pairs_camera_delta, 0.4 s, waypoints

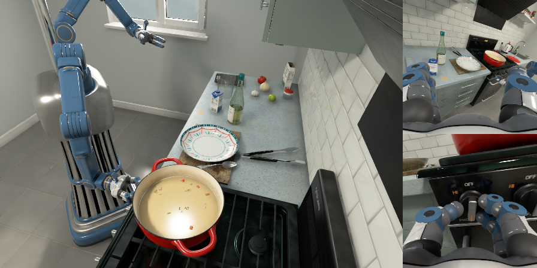R -280 246 1066, 97 20 -17, -26 71 -66, 20, tips 0 -21 114, 15 22 116, -15 21 116. L -283 -534 1399, 65 54 -53, -68 10 -73, 115, tips 0 72 116, 15 -71 117, -15 -71 117. Camera 1720, 5 -79 -61

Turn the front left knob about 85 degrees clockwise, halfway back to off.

R: position x=+0 y=+0 z=-1 rotation rx=+0.0 ry=+0.0 rz=+0.1 grip=+2 thumb thumb_x=+0 thumb_y=-1 thumb_z=+2 index index_x=+0 index_y=+0 index_z=+1 middle middle_x=+0 middle_y=+0 middle_z=+1 | L: position x=+0 y=+0 z=+0
